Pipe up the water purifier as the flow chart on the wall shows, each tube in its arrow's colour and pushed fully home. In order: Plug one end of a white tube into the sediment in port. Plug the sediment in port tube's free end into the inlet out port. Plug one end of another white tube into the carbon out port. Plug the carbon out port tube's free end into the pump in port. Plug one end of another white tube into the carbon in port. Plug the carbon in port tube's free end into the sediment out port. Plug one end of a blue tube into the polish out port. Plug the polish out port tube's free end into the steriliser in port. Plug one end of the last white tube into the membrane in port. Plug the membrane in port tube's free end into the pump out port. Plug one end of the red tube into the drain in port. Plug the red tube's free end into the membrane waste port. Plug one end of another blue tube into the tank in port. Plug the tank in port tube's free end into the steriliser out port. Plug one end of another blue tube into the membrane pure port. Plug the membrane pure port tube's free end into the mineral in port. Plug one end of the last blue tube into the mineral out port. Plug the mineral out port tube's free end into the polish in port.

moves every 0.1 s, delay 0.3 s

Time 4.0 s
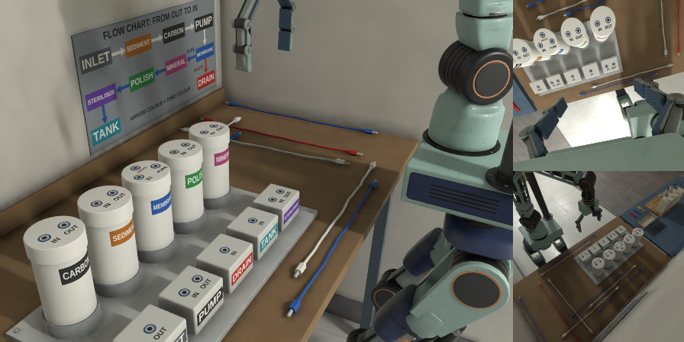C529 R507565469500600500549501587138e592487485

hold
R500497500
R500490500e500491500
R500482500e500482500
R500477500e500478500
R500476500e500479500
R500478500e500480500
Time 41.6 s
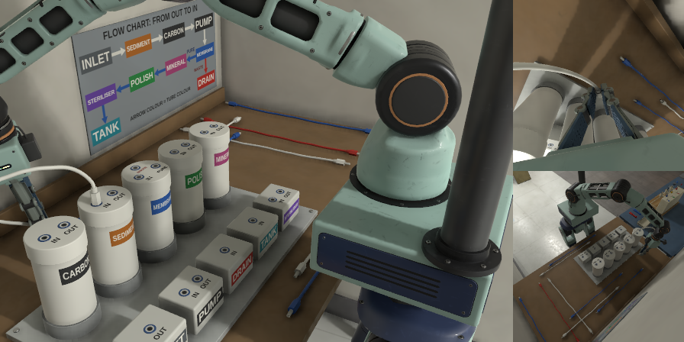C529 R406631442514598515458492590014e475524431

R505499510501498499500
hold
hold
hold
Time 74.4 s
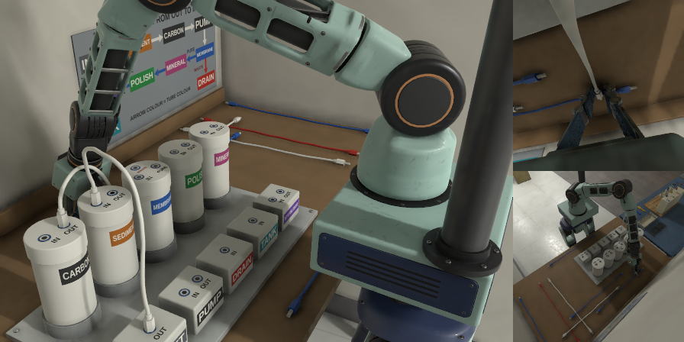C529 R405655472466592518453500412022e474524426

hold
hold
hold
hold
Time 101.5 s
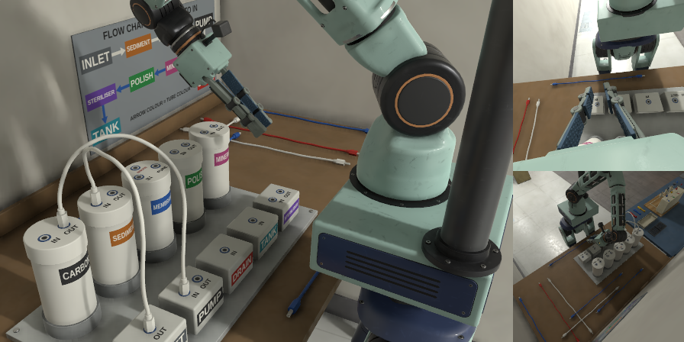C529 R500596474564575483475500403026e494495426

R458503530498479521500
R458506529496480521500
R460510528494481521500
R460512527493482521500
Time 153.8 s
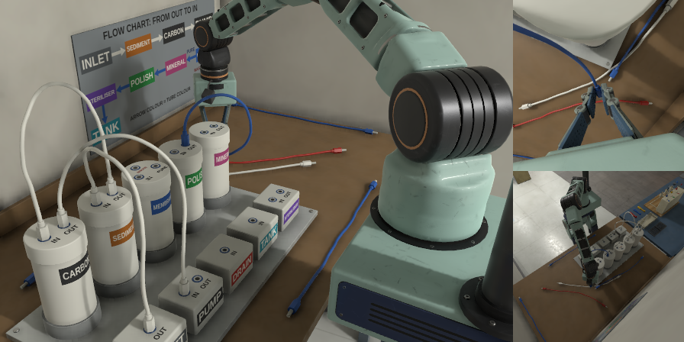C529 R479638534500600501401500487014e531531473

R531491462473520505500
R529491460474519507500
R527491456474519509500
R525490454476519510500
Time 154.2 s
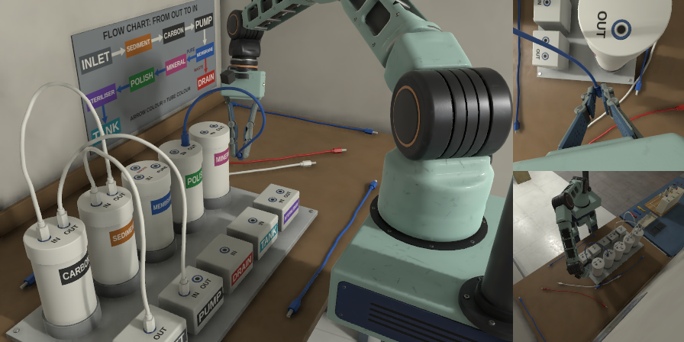C529 R494633520494594467402500519014e543532477

R523490454477519511500
R518491456480517512500
R513492462482516513500
R509494472485514512500
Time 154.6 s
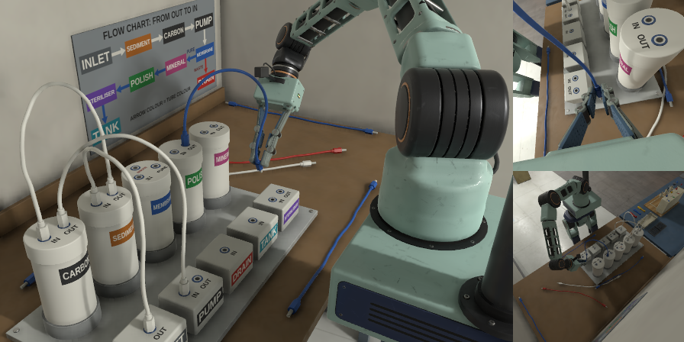C529 R506629502470575441411501546014e564532478

R506498481487511511500
R503507490492506507500
R501514496
R500512500
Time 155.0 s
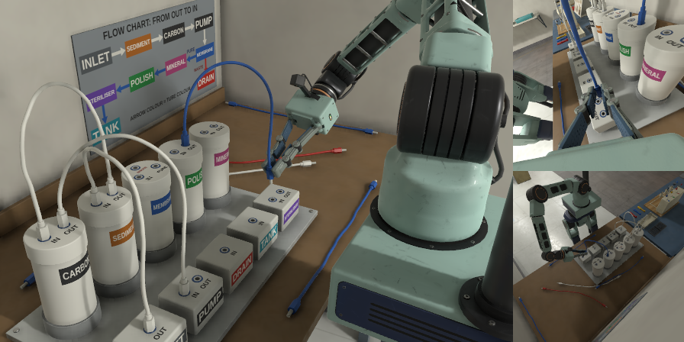C529 R512626487446553434423501564014e585533475

R500506501
R500502500
hold
hold
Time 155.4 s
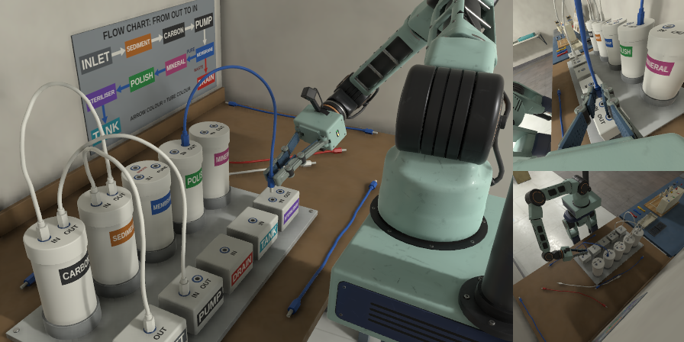C529 R513630483437541434428501570014e589540475

hold
hold
hold
hold
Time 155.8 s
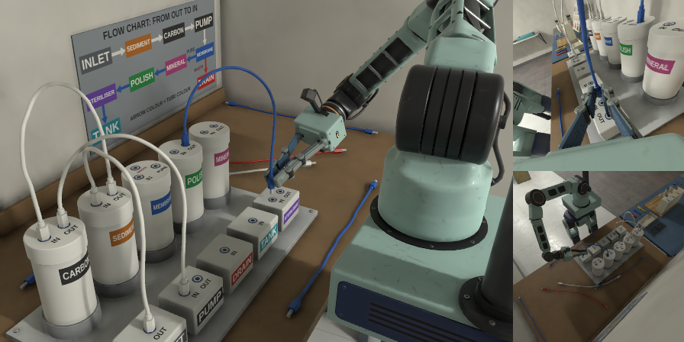C529 R513630483437542434428501570014e589540475

R500501500
R501503500
R501504500
R501504500
R501504500500500499500
R501504500
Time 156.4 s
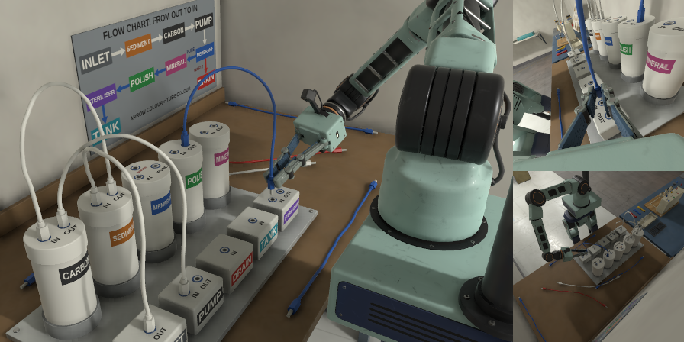C529 R513630483437542434428501570014e589540476

R501504500
R500505500
R500506500
R500505499
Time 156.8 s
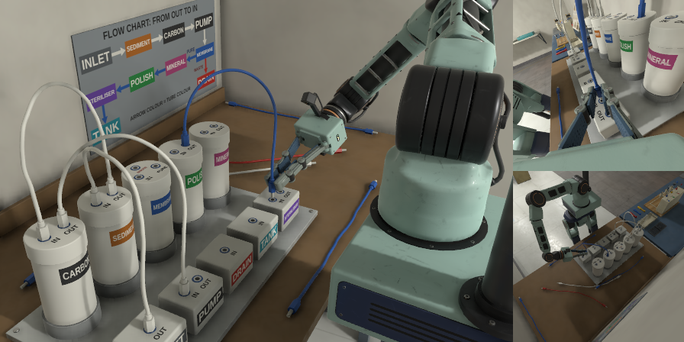C529 R514632483437542434428502570014e589541476

R500505499
R500506500
R500507500
R500508500501500499500
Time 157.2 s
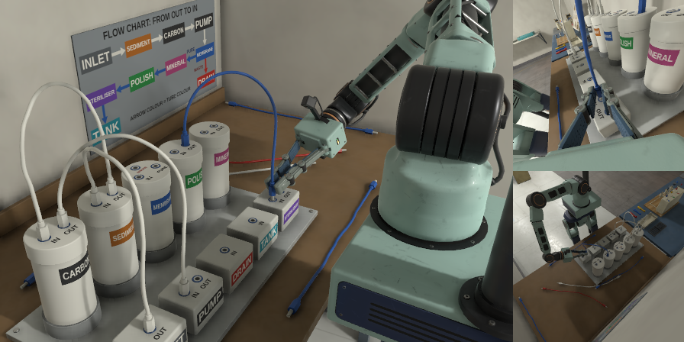C529 R514634483437542434428502570014e589543476

R500508499
R501510499
R501511499501500498500
R501513499502500497500
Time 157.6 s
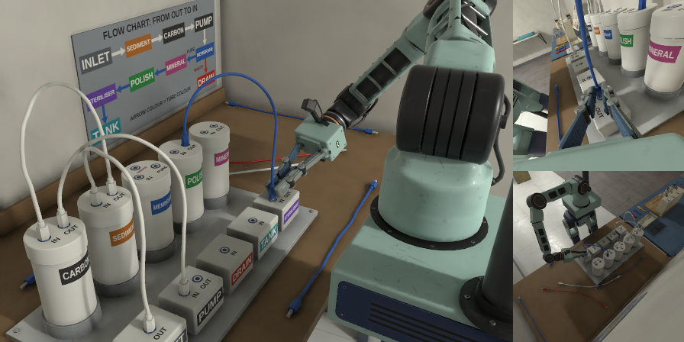C529 R514636483437541434428502570014e588545477

R501514498502500496500
R501516498
R501515498502500496500
R501517498
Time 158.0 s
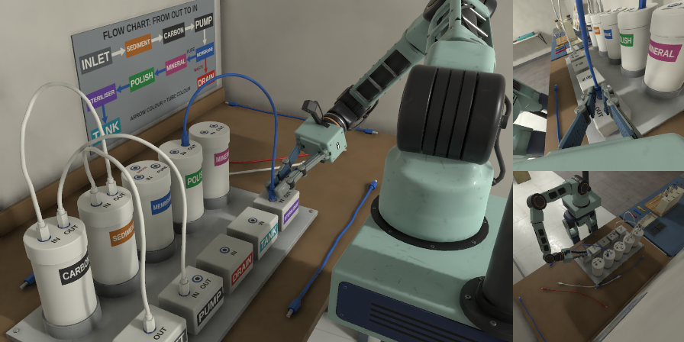C529 R514637483437541434428501570014e588545477

R502519497503500495500
R499501501500500500500
hold
hold
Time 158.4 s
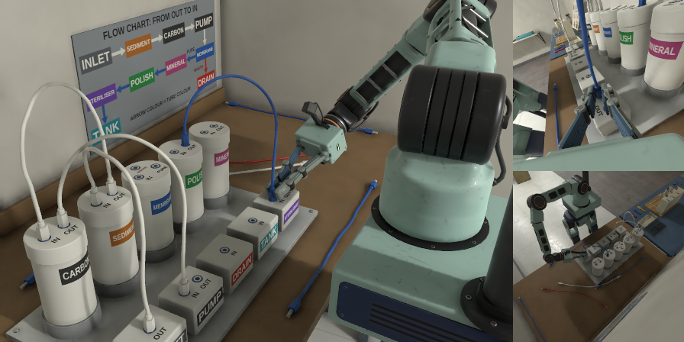C529 R514638483437541435429501570014e588546477

hold
hold
hold
R499499500
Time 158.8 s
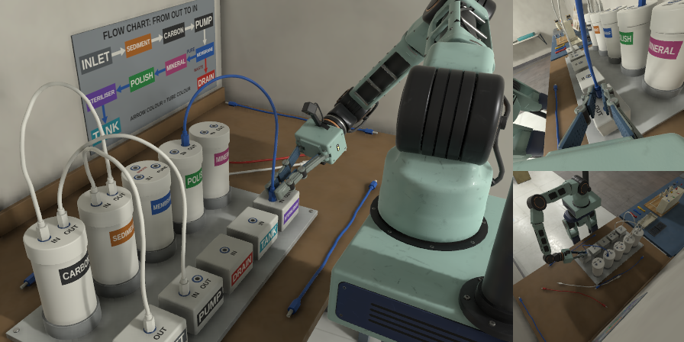C529 R514638483437541434428501570014e589546477

R500498499
hold
hold
R500500500
hold
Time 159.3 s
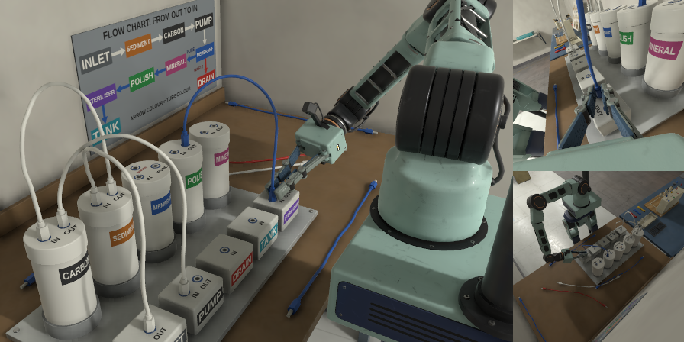C529 R514638483437541434428501570014e589546477

hold
hold
R500500500500500500500
hold
hold
hold
R500500500500500500512
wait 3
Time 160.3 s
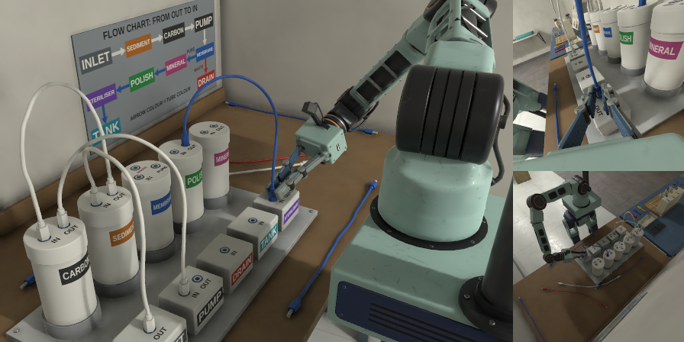C529 R514638483437542435429501570014e589546477

R502499501
R506492506
R510487512501500499500
R510488516506502494500
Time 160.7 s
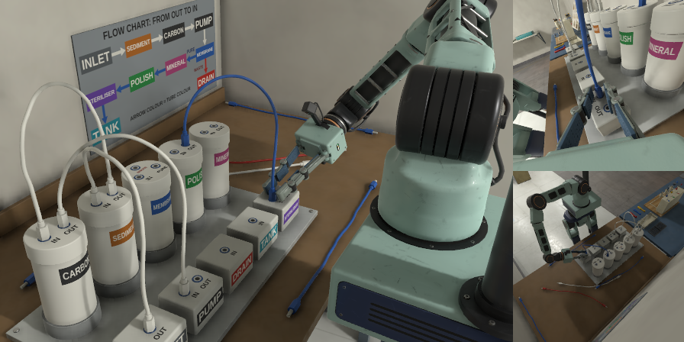C529 R514637483437541435429501570026e589546477

R507492520511503488500
R506495529515506484500
R506498538517509481500
R508500543518510479500
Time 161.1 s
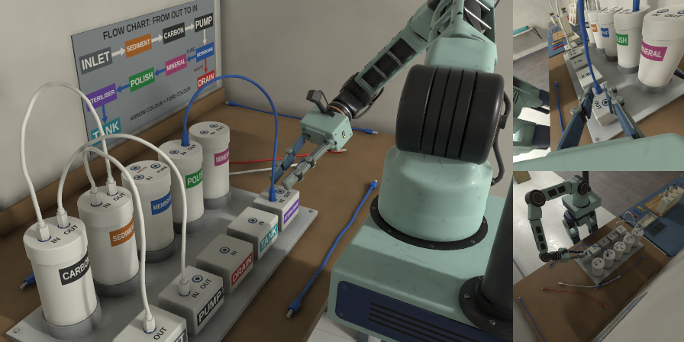C529 R518633489438549439430501571026e589540475

R509502545518510477500
R508504544517510476500
R508505543517510475500
R509507540516510474500
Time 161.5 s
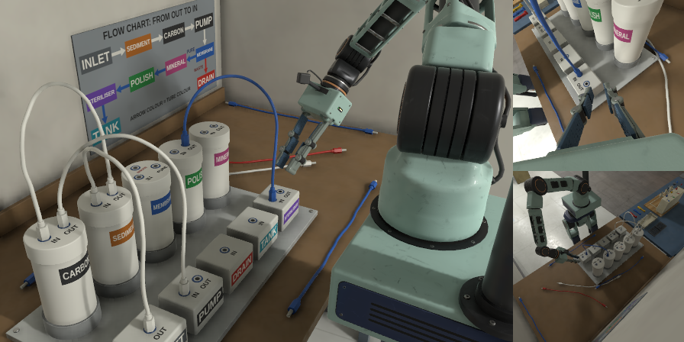C529 R520632503448575459439501579026e583523471

R509508537514509474500
R508509535513509473500
R508510533513508473500
R509511531513508472500
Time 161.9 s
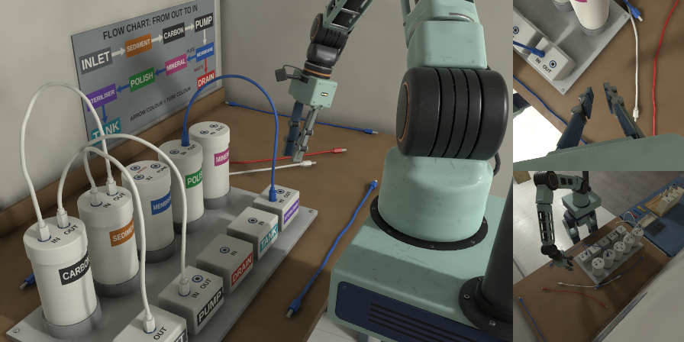C529 R524634521476596485452501588026e565511469

R510512530512508471500
R509512528510507470500
R509513526510506470500
R508511522509505472500
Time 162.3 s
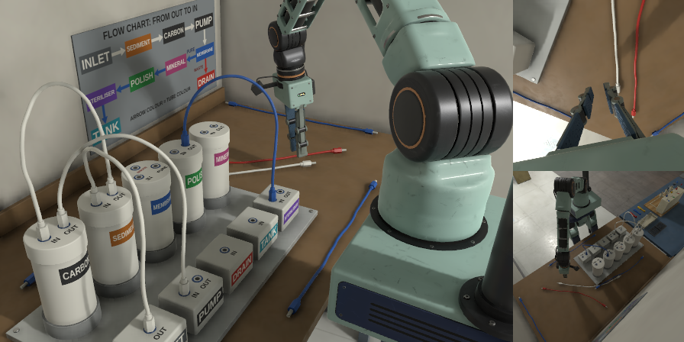C529 R528638536513599504464501593026e539514468

R507510517508504475500
R505509511506502479500
R503509505504500484500
R501513502503499491500
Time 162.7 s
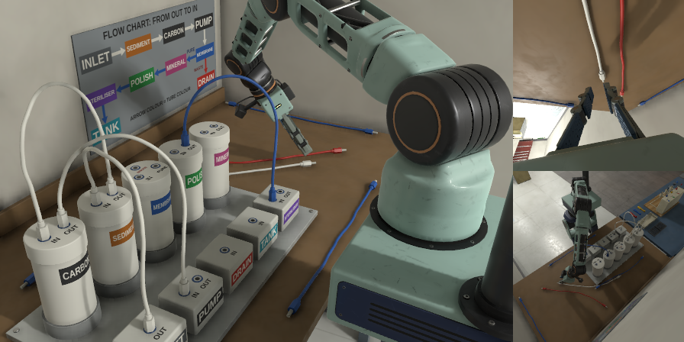C529 R531642547553584514474501597026e516535468

R501516500
R501511500
R500505500
hold
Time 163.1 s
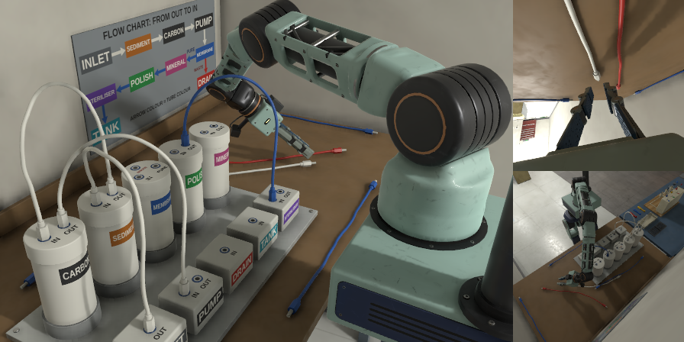C529 R532647550571568518476500597026e509554467

hold
hold
R498506501499502501496
R496511502499503501500
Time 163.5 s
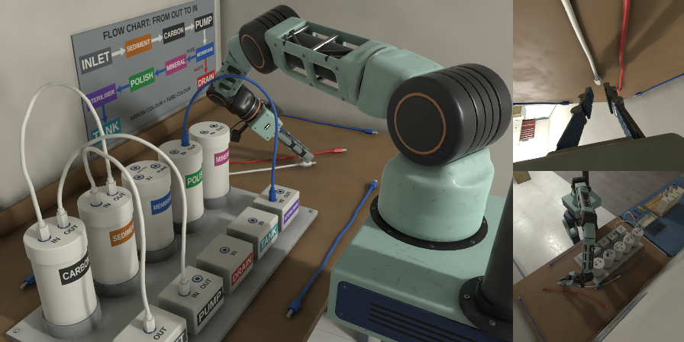C529 R532650550571568518475500597026e509557467

R497512501
R499509501
R500507500
R500507500
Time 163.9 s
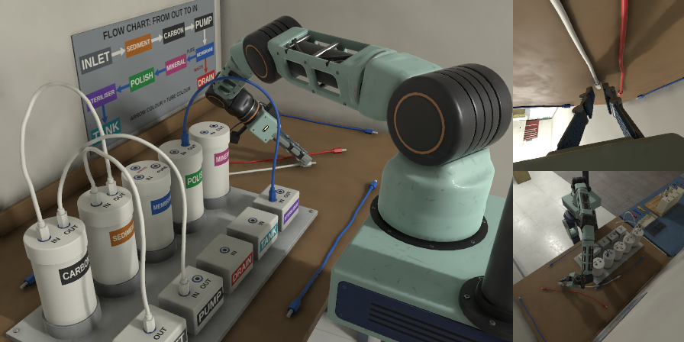C529 R531653551571569516478501598022e511562468

R500504500
R500504500
hold
R500504500499501501478
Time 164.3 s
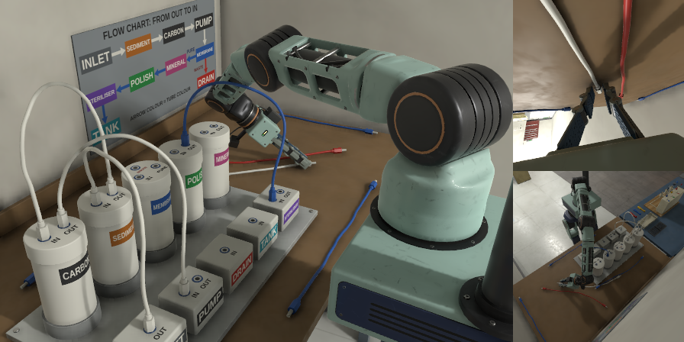C529 R531655551571569516478500598022e511566469

hold
R500504499499500500500
hold
hold
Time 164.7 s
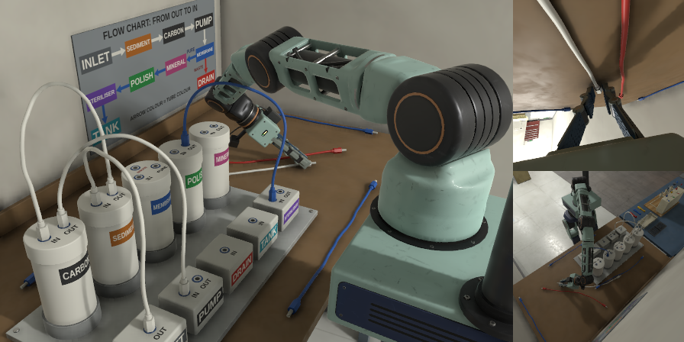C529 R531655551571569516479500598016e512566469

hold
hold
hold
R500495498499500502500
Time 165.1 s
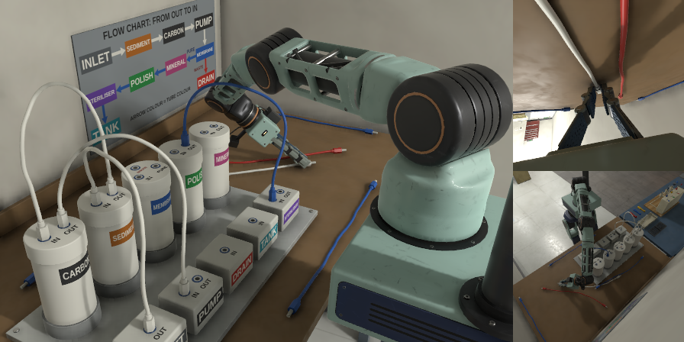C529 R531655551571569516478500598014e512567469

R497487497498500505500
R486478495498500510500
R474476491497500516500
R461473487495500519500
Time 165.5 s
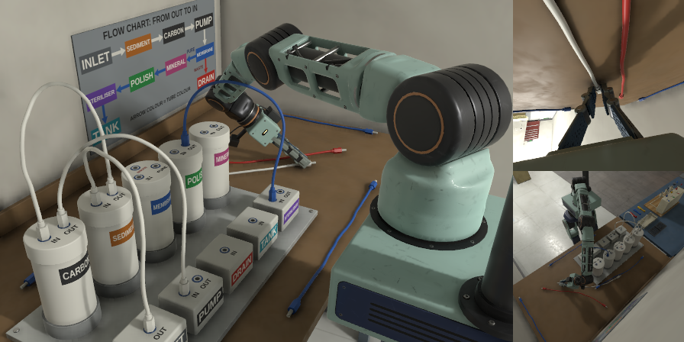C529 R531655551570569515478501598014e511565469

R454470484494500520500
R450468482495500521500
R448466480495500521500
R448466479494501520500
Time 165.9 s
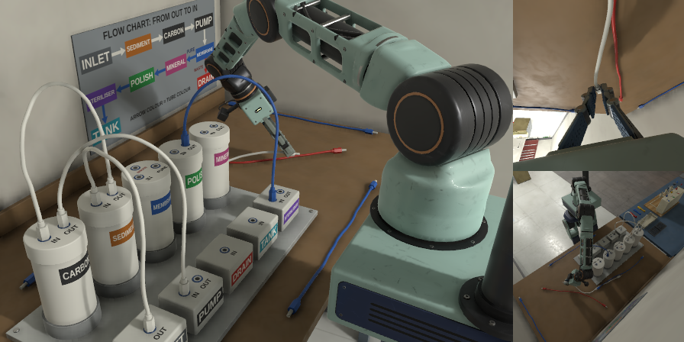C529 R518643546551585512477500597014e512544468

R447466479494501520500
R447467479495500521500
R448466478495500521500
R448466477494500520500
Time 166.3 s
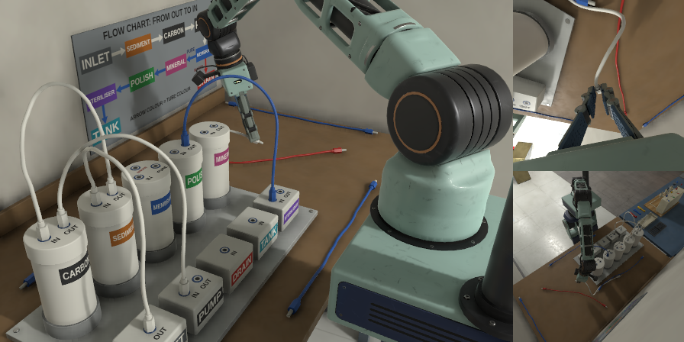C529 R496628538524597505477500597014e516526464

R448467477494500520500
R448467476495500520500
R451468475495500520500
R451467474495500520500
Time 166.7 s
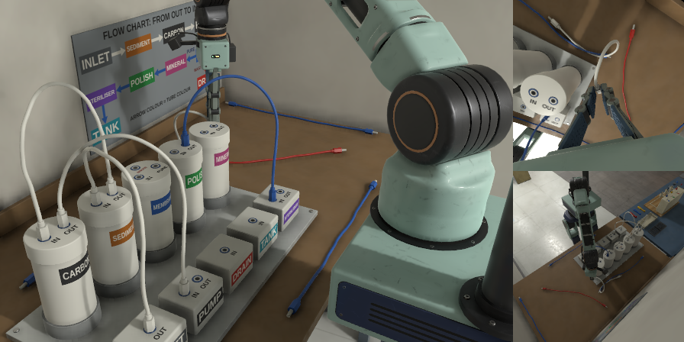C529 R473614528494600498477500597014e522515461

R451467473494500520500
R451467471494499520500
R452467471495499520500
R455468469495500519500
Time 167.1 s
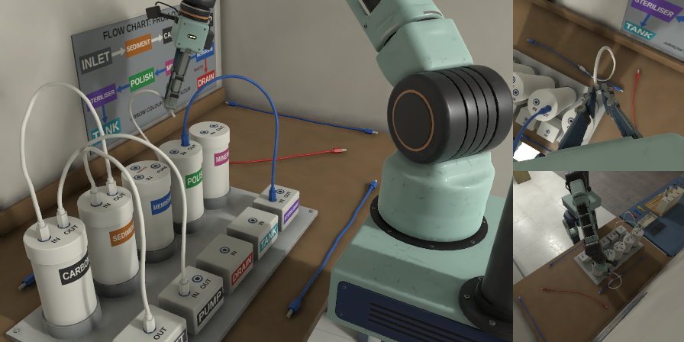C529 R454601518469595493477500597014e527507458

R456467467495500519500
R457467463495500519500
R460468460495499518500
R466468453497499513500
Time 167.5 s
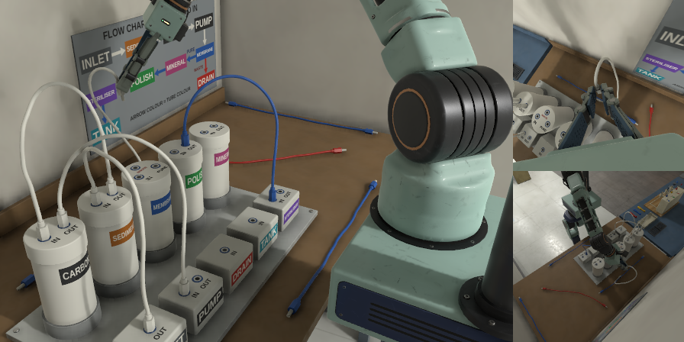C529 R431585503441579485475501597014e532503457

R475471447498499506500
R494481443500499501500
R513493443500499498500
R534507451500499497500
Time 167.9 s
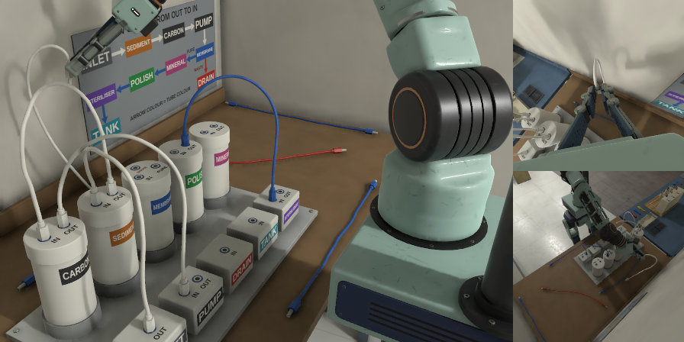C529 R416571485426564480474500597014e536498454

R546518461500498496500
R552527470501498496500e525483480
R552531477500499495500e522487484
R549533482500499496500e521493492
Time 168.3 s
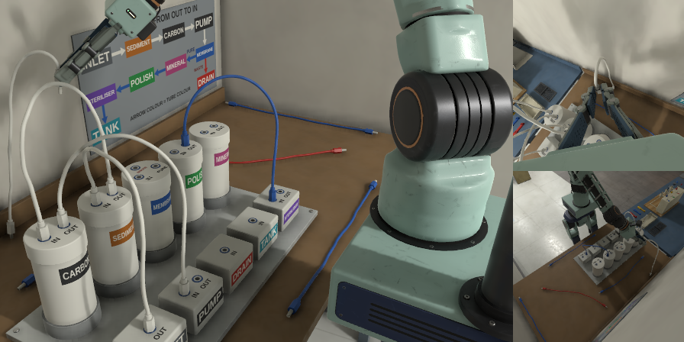C529 R424571462428566480474500597014e542486442

R543533487500499497500e518499500
R534532491500499497500e514504508
R524530494
R513527497
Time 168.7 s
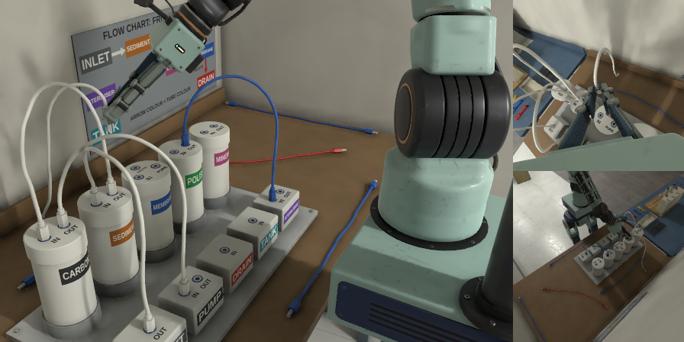C529 R445584452431570481473500596014e553480435

R504522499500500499500
R500512500
R500505500
hold
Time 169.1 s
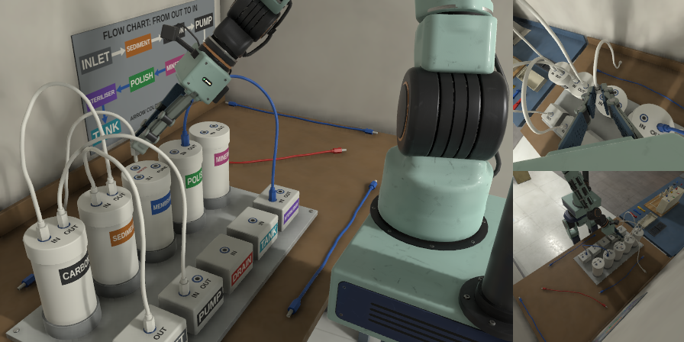C529 R454596450433571480473501596014e559484442

hold
hold
hold
hold
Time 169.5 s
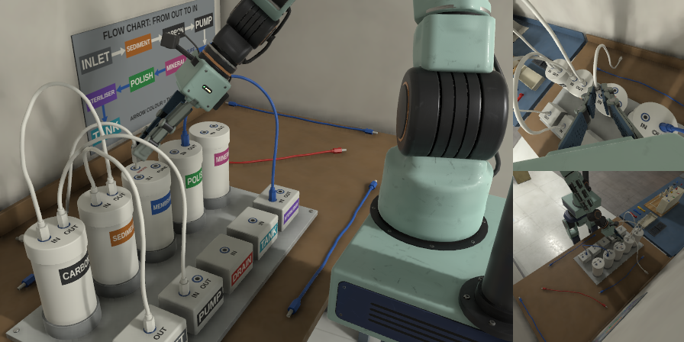C529 R454599450433572481473501596014e558486444

hold
hold
hold
R500502500
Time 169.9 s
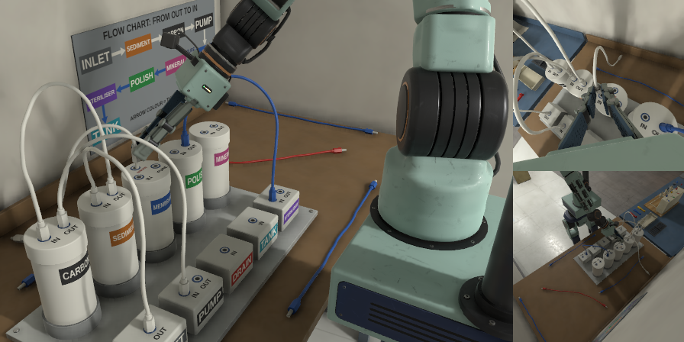C529 R454599450433572481473501596014e558486444

R500504500
R500505500501500500500
R500505500
R500506500
R500506500
R500506500
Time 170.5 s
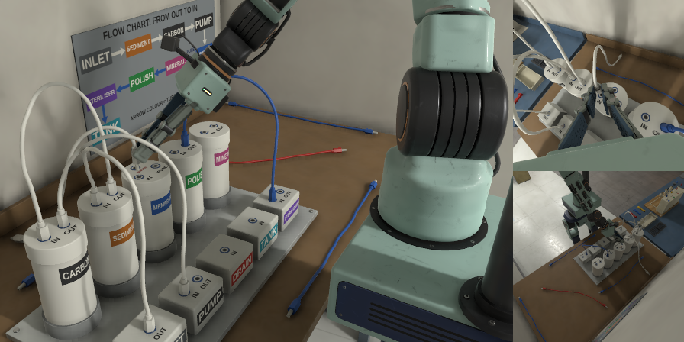C529 R454600450433572481473501596014e558487446

R500505500
R500505500
R500505500
R500505500
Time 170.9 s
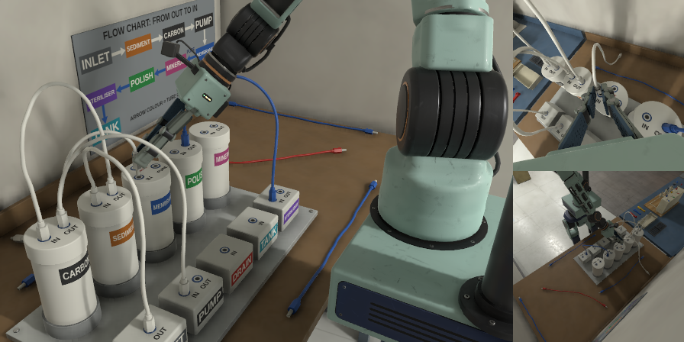C529 R454602450433572481473500596014e559489448

R499506500
R500506500
R500508500
R500507500500500499500
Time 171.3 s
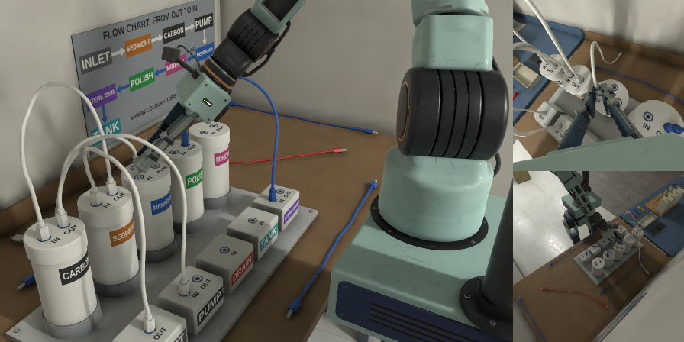C529 R454604450433572481473500596014e559490450

R500508500500500498500
R500510500
R500511500500500497500
R500511500
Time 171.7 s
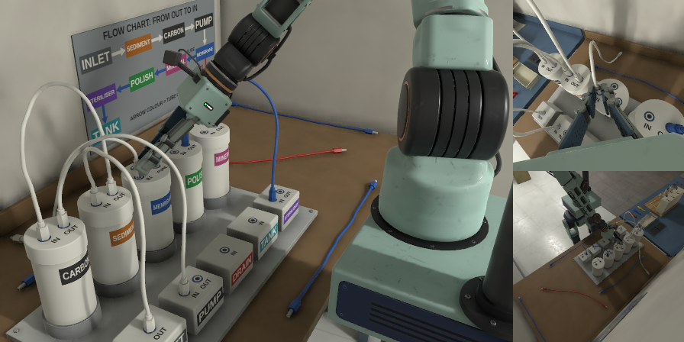C529 R454606450433572481473500596014e560492453

R501512499501500497500
R501514499501500496500
R501516499500500495500
R501518499
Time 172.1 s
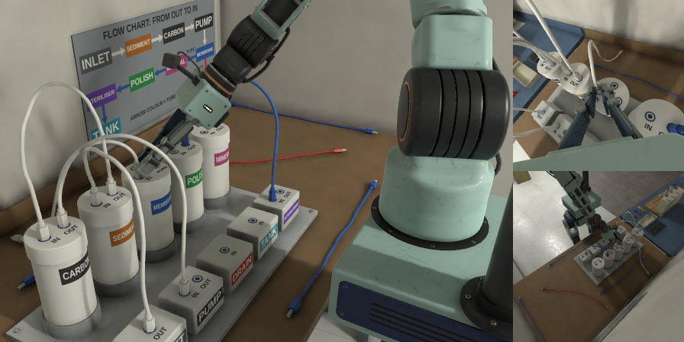C529 R454607451433572481472500596014e559493453

R498502501500500500500
hold
hold
hold
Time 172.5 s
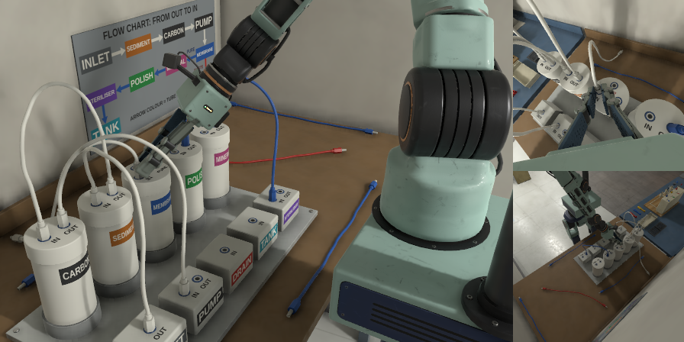C529 R454607451433572481472500596014e558493454

hold
hold
R499500500
R500498500
hold
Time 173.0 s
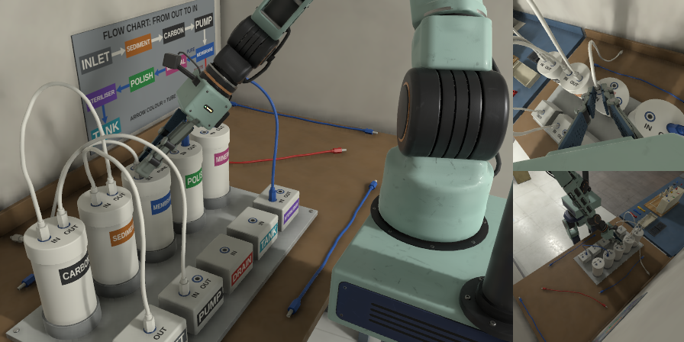C529 R454607451433572481472500596014e559493453

hold
R500500500
hold
hold
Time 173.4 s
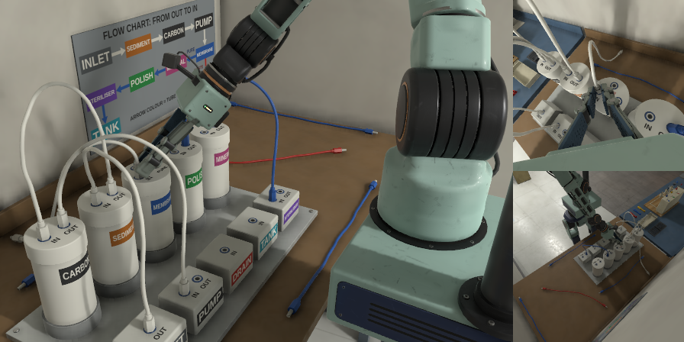C529 R454607451434572481472500596014e559493453

hold
R501500500500500500512
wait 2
R500500500
R500499500
